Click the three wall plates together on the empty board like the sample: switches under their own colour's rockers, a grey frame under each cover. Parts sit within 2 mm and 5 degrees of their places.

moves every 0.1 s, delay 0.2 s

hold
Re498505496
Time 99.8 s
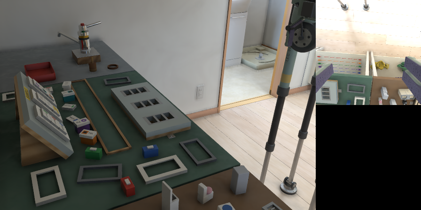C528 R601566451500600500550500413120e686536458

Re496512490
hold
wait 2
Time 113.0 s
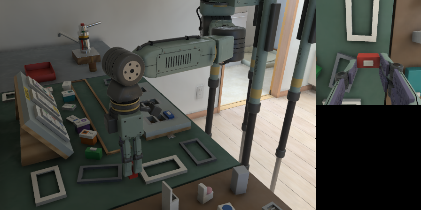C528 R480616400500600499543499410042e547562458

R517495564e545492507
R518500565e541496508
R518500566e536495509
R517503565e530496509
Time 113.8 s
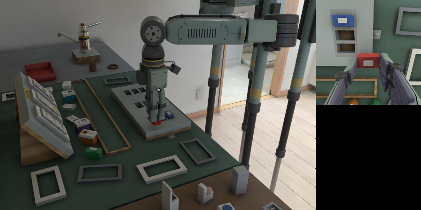C528 R495613455500600499543499410042e584554464

R505507521
R502503510
R501501504
hold
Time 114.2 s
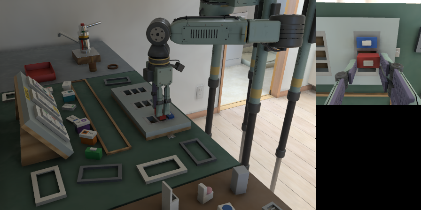C528 R499617468500600500543500410042e589555466

hold
R500502499
R500506500
R500511500
R500514500
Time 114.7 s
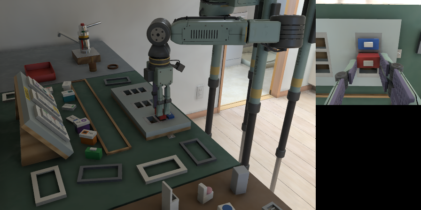C528 R499618469500600500543500410042e590555466

R500516500
R500515500
R500513500
R500515500
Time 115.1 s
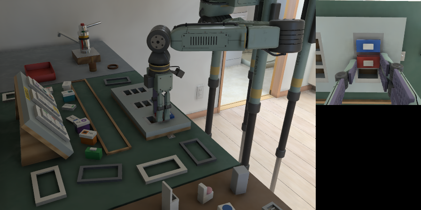C528 R499623469500600500543500410042e589559465

hold
hold
R500508500
R500502500500500500510e501497501
R500500500
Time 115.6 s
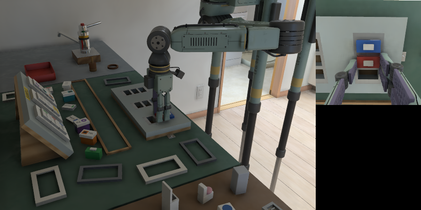C528 R499623469500600500543500410042e589559465

hold
hold
hold
R500497500
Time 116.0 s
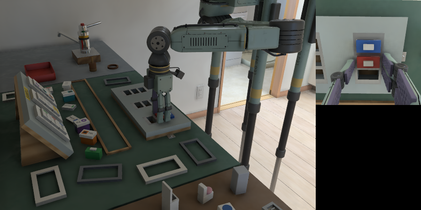C528 R499623469500600500543500410052e589558465

R500493499
R497488497500499500500
R493485494500496500500
R485487486500491500500
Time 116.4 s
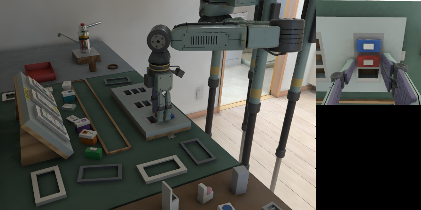C528 R499622469500600500543500410052e590558465

R475491476500485500503e473493492
R466495468500479500503e464493490
R458498461500475500500e457496489
R455500458499474500500e453500490
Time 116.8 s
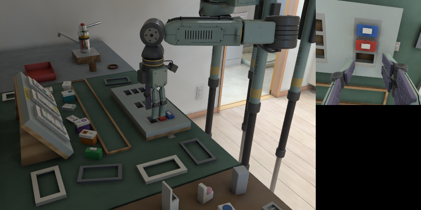C528 R493616462500600500555500416053e583555463

R456501458499473500500e452501493
R455503457499473500500e450502496
R456505458499473501500e450505498
R459508461499475501500
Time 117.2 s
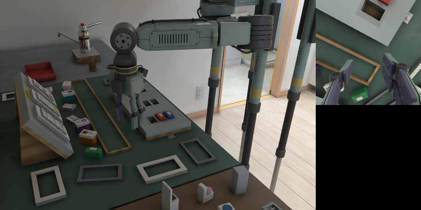C528 R474616445501600501583500444055e562554459

R466510467498479500500
R476509477498485500500
R485506486499491501500
R494503493499496501500
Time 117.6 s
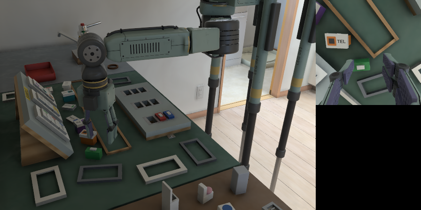C528 R456619428501600501597500477055e540558459

hold
hold
hold
hold
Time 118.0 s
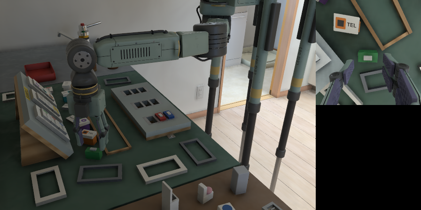C528 R452620424500600500599500486055e535560460

hold
R499506501500501500500
R499511501500502500500
R499513501500502500500
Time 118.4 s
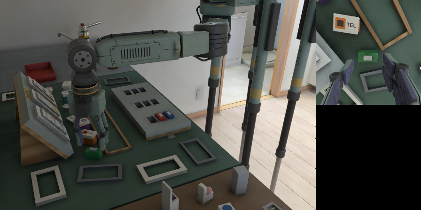C528 R452620424500600500599500485055e535560460

R500511500500501500475e500501500
R500508500
hold
R500501500
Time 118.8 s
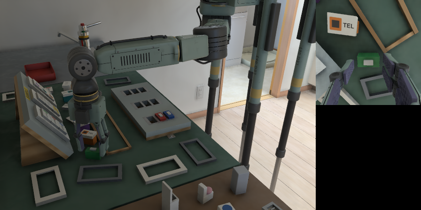C528 R452626425500600500599500483055e535562460

hold
hold
hold
hold
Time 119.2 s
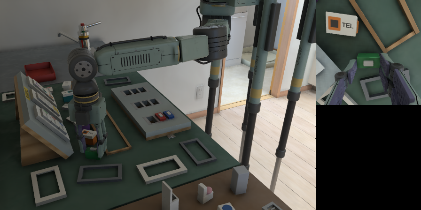C528 R452626425500600500599500483043e535562460

hold
R500495501
R502488503500502500500
R509477509500506500500
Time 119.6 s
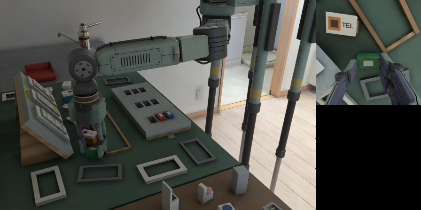C528 R452626425500600500599500483042e535562460

R517470517500511500500
R527472526500518500500
R535478534501524500500e544484499
R539488539501527499500e547488501
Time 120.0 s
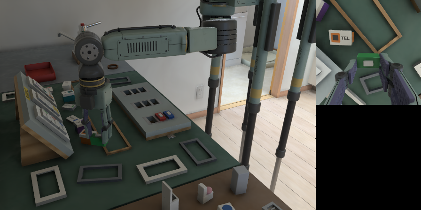C528 R457616430500600499596500471042e541557459

R541496542501529499500e547493503
R542502543501529499500e546500504
R542505542501528499500e544503506
R538510539501526499500e538507506
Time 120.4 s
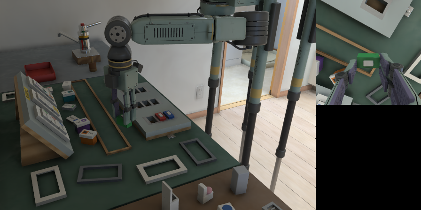C528 R474611447499600499576500435042e562552460

R532514533501522499500e532508506
R523513523502516499500
R514509514502510499500
R506505507501505500500
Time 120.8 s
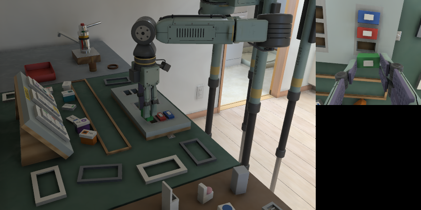C528 R490616463500600499548499413042e579554462

hold
hold
hold
hold
R500501500
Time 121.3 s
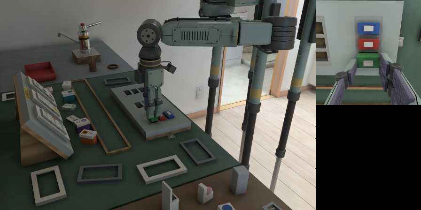C528 R492617465500600500543500410042e583556463

R500503500
R500506500
R500510500
R500514500
R500516500
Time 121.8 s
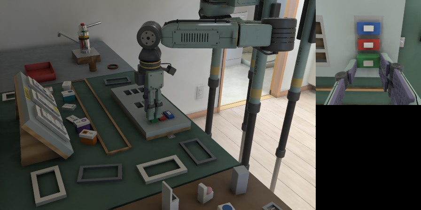C528 R492619465500600500543500410042e583557463

R500516500
R500514500
R500516499
Re501503500
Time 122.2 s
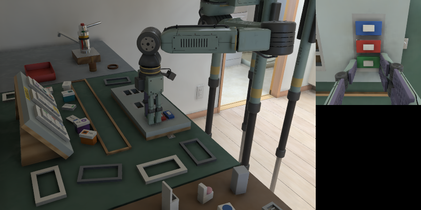C528 R492623465500600500543500410042e582559462

hold
hold
hold
R500508500
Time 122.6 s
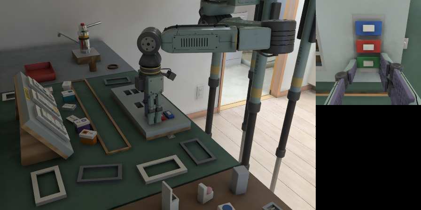C528 R492623465500600500543500410042e582558463

R500502500500500500510
R500500500
hold
hold
R500499500
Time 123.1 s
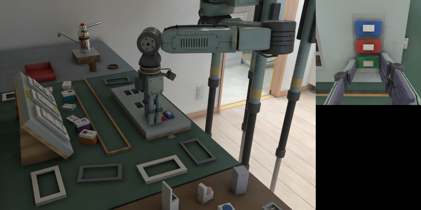C528 R492623465500600500543500410046e583558463

R500497500
R500493499
R502488497500497500500
R506485494500492500505
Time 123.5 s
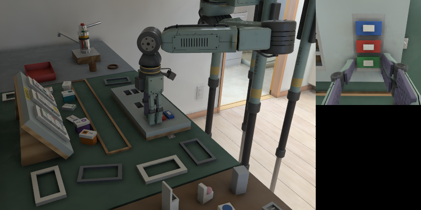C528 R492623465500600500543500410052e583558463

R515488486500482500500
R524493477500471500515e520492510
R532497468501460500500e527491514
R538500462500452500514e530493516
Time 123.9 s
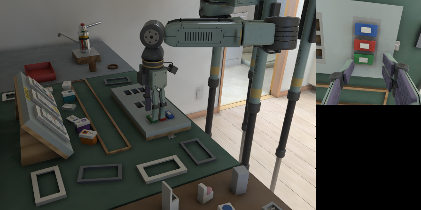C528 R495617462500600500555500417057e586556464

R542502459500447500500e527494516
R541503459500448500500e524495515
R538507462500452499500e519498512
R532510469500460499500e513501508
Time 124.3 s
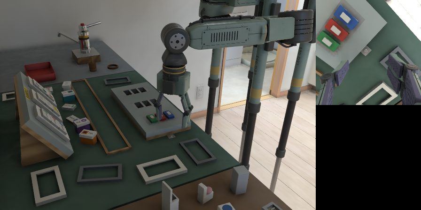C528 R511617446500600500596500471077e598552471

R523509478499471500500e509501506
R514506487499482500500
R505503494
R501501498500498499500
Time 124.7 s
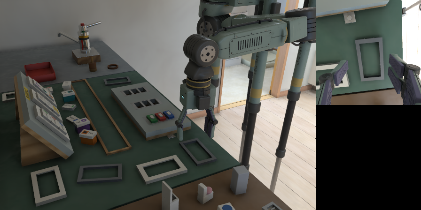C528 R525620432500600500595500532076e605552475

hold
hold
R500505500
R500510500
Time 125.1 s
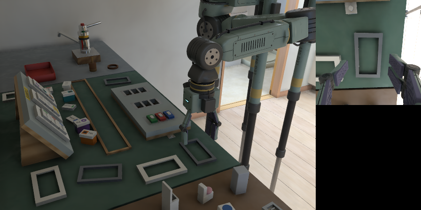C528 R527621431500600500592499539076e605553475

R499516500
R499521500
R500518500
R500512500500500501474
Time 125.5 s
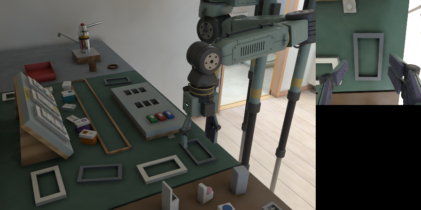C528 R527625431500600500592499538076e605555474

R500506500
R501503500
Re499497500
hold
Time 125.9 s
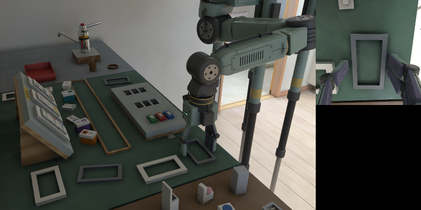C528 R526631431500600500592500538073e605558474

hold
hold
hold
hold
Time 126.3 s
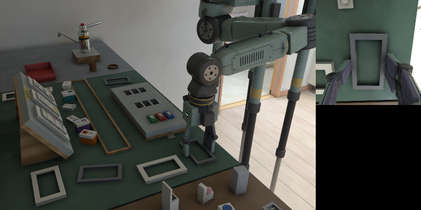C528 R527631431500600500592500538062e605558474

R496495505500505500500
R492488511500512500500
R486479520499523500500
R480472529500533500500e494487499
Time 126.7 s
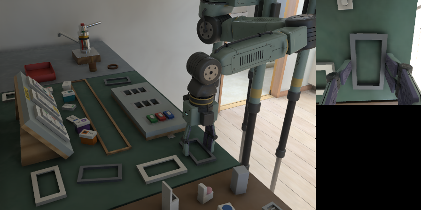C528 R526630432500600500593500535062e605557474

R474474537500542500500e489489496
R471482541500547500500e486495493
R469492542501549500500e484500490
R470498542501549499500
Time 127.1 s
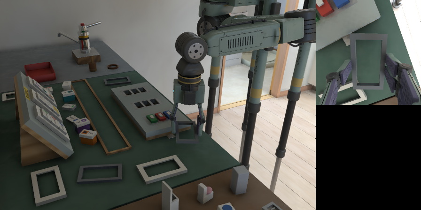C528 R518620444500600499599500488062e603553474

R473502539501544500500
R476504534501538500500
R484504522500527500500e485504492
R490503513500516501500e491501496
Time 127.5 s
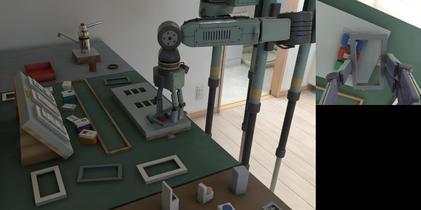C528 R505618462500600500566500425062e595554469

R495502506501507501500
R499501502
hold
hold
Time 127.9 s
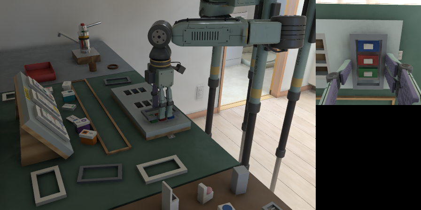C528 R500619469500600500543500410062e590556466

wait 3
R500501500
R500503500
R500504500
R500507500
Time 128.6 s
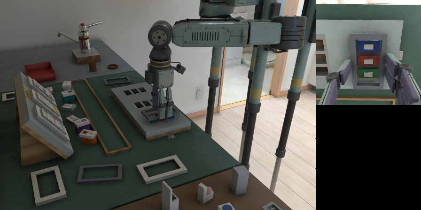C528 R500619469500600500543500410062e590556466

R500510500
R500512500
R500512500
R500510500
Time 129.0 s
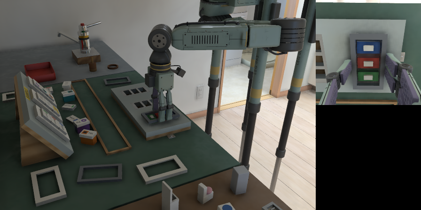C528 R500623469500600500543500410062e590558466

R500511500
R500512500
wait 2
R500506500
R500500500
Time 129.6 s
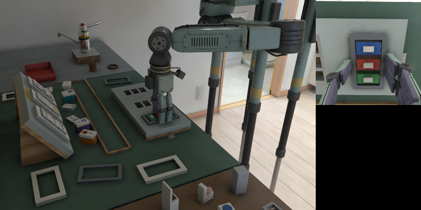C528 R500624469500600500543500410062e590559465

R500493500e501492502
R500486501e499489502
R497485506
R493488514
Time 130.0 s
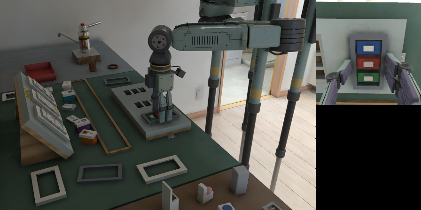C528 R500622469500600500543500410062e590557466

R487492527
R482496539
R479504543e468493491
R480511541e466494492
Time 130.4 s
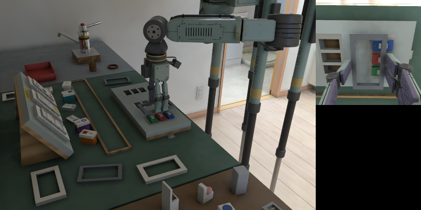C528 R496617478500600500543500410062e587554465

R485513531e472499494
R491511519e482503496
R496506509e492503498
R499502503e499503499
